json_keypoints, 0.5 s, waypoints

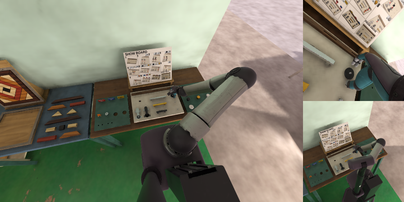R 506 -172 919, 2 -2 -100, 100 0 2, 54, tips 16 12 125, 23 81 125, 6 81 125, -9 40 63, -21 39 57. Base. Head -12 60. Camera 8 138 1751, 49 -10 -87, -20 -98 0
{"arm": {"points": [503.9, -169.3, 1039.3, 469.1, -171.7, 918.6, 543.2, -171.9, 920.0], "thumb": [15.6, 12.0, 124.7], "index": [23.2, 81.0, 125.4], "middle": [6.3, 81.2, 124.8], "ring": [-9.5, 40.4, 63.5], "little": [-20.9, 39.2, 57.5]}, "base": [0.0, 0.0, 0.000], "head": [-0.201, 1.049]}

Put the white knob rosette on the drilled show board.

{"arm": {"points": [447.8, -222.2, 1078.0, 408.3, -223.5, 957.6, 490.1, -223.6, 958.5], "thumb": [15.3, 8.1, 124.5], "index": [23.3, 85.7, 125.3], "middle": [6.3, 85.0, 124.8], "ring": [-9.5, 40.3, 65.9], "little": [-21.0, 39.3, 59.7]}}
